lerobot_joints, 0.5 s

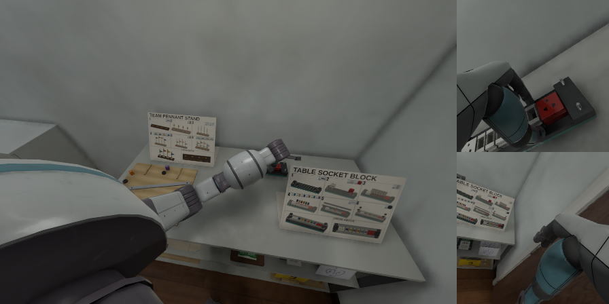R joints -56 51 129 138 117 -101 15, 151 -499 588, 0 0 -100, 100 0 0, 119, tips 21 -14 152, 30 130 154, 6 130 154. L joints 40 19 -31 93 0 -87 55, 751 174 51, 0 0 -100, -89 -46 0, 27, tips 21 -24 153, 22 -88 155, 9 -55 80. Torso joints 548. Base. Head 34 44. Camera 123 46 731, 59 40 -70, 56 -83 0
{"right_j1.pos": -56.2, "right_j2.pos": 51.2, "right_j3.pos": 129.3, "right_j4.pos": 138.2, "right_j5.pos": 117.1, "right_j6.pos": -100.7, "right_j7.pos": 15.2, "right_grip.pos": 100, "right_thumb_x.pos": 21.3, "right_thumb_y.pos": -13.7, "right_thumb_z.pos": 151.9, "right_index_x.pos": 29.9, "right_index_y.pos": 129.7, "right_index_z.pos": 153.6, "right_middle_x.pos": 5.8, "right_middle_y.pos": 130.3, "right_middle_z.pos": 154.5, "left_j1.pos": 39.8, "left_j2.pos": 19.3, "left_j3.pos": -31.4, "left_j4.pos": 93.1, "left_j5.pos": -0.2, "left_j6.pos": -87.2, "left_j7.pos": 55.4, "left_grip.pos": 23, "left_thumb_x.pos": 21.2, "left_thumb_y.pos": -24.0, "left_thumb_z.pos": 153.2, "left_index_x.pos": 22.3, "left_index_y.pos": -88.3, "left_index_z.pos": 154.5, "left_middle_x.pos": 9.0, "left_middle_y.pos": -55.3, "left_middle_z.pos": 79.7, "t1.pos": 548.0, "forward.pos": 0.0, "left.pos": 0.0, "turn_left.pos": 0.0, "pan.pos": 34.3, "tilt.pos": 44.2}

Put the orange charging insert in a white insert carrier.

{"right_j1.pos": -56.3, "right_j2.pos": 51.2, "right_j3.pos": 129.3, "right_j4.pos": 138.3, "right_j5.pos": 117.1, "right_j6.pos": -100.7, "right_j7.pos": 15.2, "right_grip.pos": 100, "right_thumb_x.pos": 21.2, "right_thumb_y.pos": -13.5, "right_thumb_z.pos": 151.9, "right_index_x.pos": 30.0, "right_index_y.pos": 129.5, "right_index_z.pos": 153.6, "right_middle_x.pos": 5.7, "right_middle_y.pos": 130.2, "right_middle_z.pos": 154.5, "left_j1.pos": 41.5, "left_j2.pos": 19.9, "left_j3.pos": -30.9, "left_j4.pos": 96.0, "left_j5.pos": 1.4, "left_j6.pos": -90.9, "left_j7.pos": 54.2, "left_grip.pos": 31, "left_thumb_x.pos": 21.2, "left_thumb_y.pos": -18.4, "left_thumb_z.pos": 153.2, "left_index_x.pos": 21.3, "left_index_y.pos": -97.3, "left_index_z.pos": 154.6, "left_middle_x.pos": 8.0, "left_middle_y.pos": -54.5, "left_middle_z.pos": 90.6, "t1.pos": 548.2, "forward.pos": 0.0, "left.pos": 0.0, "turn_left.pos": 0.0, "pan.pos": 34.2, "tilt.pos": 44.2}
